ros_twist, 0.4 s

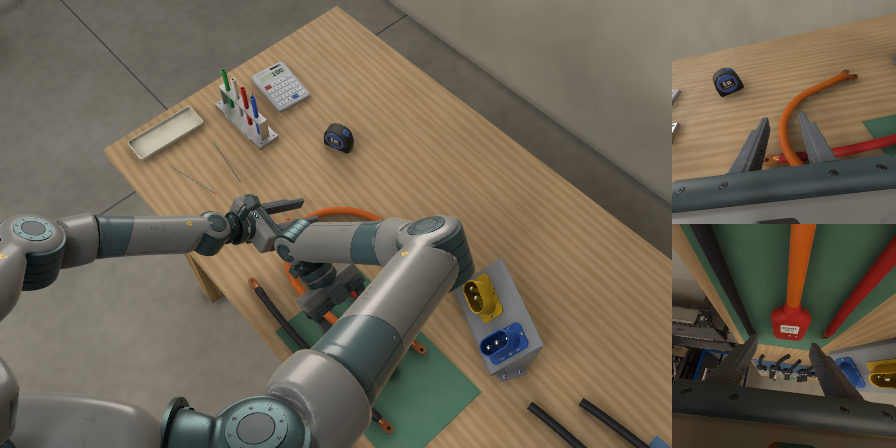R 397 -372 69, -58 -51 -63, 65 -76 1, 84. L 715 -242 71, 50 -69 -53, -82 -58 -1, 46. Camera -50 -337 1288, 52 2 -86, -2 -100 -3

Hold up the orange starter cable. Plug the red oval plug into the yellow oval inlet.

right_twist: {linear: {x: 0.003, y: 0.001, z: -0.003}, angular: {x: 0.00, y: 0.00, z: 0.00}}
right_gripper: {position: 0.083}
left_twist: {linear: {x: 0.002, y: 0.001, z: -0.002}, angular: {x: 0.02, y: 0.02, z: 0.02}}
left_gripper: {position: 0.047}
